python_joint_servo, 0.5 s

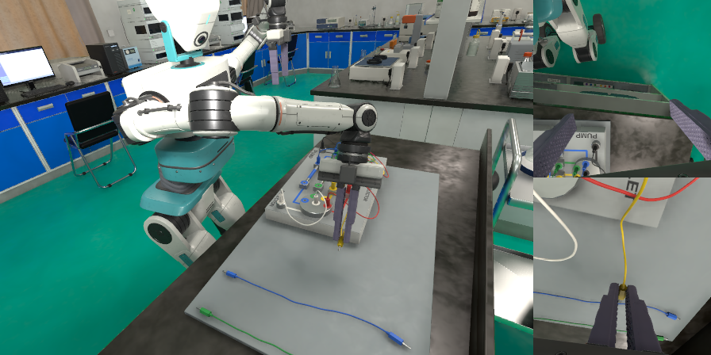R joints 106 23 -118 69 -87 95 -42, 560 -287 100, -4 -44 -90, 99 -11 1, 11. L joints 158 73 -112 123 -49 115 -124, 260 320 306, 0 0 -100, 0 100 0, 128. Torso joints 304. Base. Camera 583 -778 558, -31 79 -52, 95 31 -8
right.servo_j([1.846, 0.404, -2.058, 1.212, -1.513, 1.652, -0.738])
right.gripper.move(0.011)
left.servo_j([2.751, 1.274, -1.951, 2.149, -0.851, 2.005, -2.166])
left.gripper.move(0.128)
torso.move(0.304)
base.move(0.000, 0.000, 0.000)

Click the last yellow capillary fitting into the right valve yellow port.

right.servo_j([1.970, 0.656, -1.895, 1.364, -1.260, 1.559, -0.181])
right.gripper.move(0.000)
left.servo_j([2.751, 1.275, -1.950, 2.150, -0.851, 2.005, -2.165])
